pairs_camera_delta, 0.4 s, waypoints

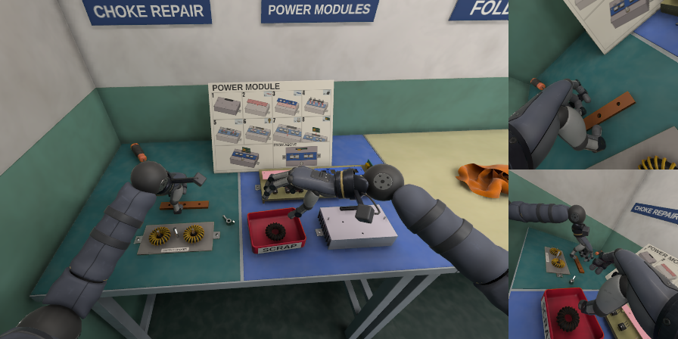R 62 81 572, -54 60 59, -76 -65 -3, 61, tips 16 9 124, 24 85 126, 7 84 126, -10 40 66, -21 39 59. L -216 97 725, 0 76 65, 4 65 -76, 29, tips 16 -16 107, 16 -77 107, 6 -44 74, -10 -40 66, -21 -39 60. Base. Camera 1386, 0 -76 -65

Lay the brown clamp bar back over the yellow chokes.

R: position x=+0 y=+0 z=+0 grip=-1 thumb thumb_x=+0 thumb_y=+0 thumb_z=+0 middle middle_x=+0 middle_y=+1 middle_z=+0 ring ring_x=+0 ring_y=+0 ring_z=+0 little little_x=+0 little_y=+0 little_z=+0 | L: position x=+0 y=+16 z=+13 rotation rx=+0.0 ry=+0.7 rz=+0.6 grip=-9 thumb thumb_x=+1 thumb_y=-6 thumb_z=+0 index index_x=+1 index_y=+9 index_z=+1 middle middle_x=+0 middle_y=+0 middle_z=-1 ring ring_x=+0 ring_y=+0 ring_z=-1 little little_x=+0 little_y=+0 little_z=+0 | base forward=+0 left=+0 turn_left=+0.0
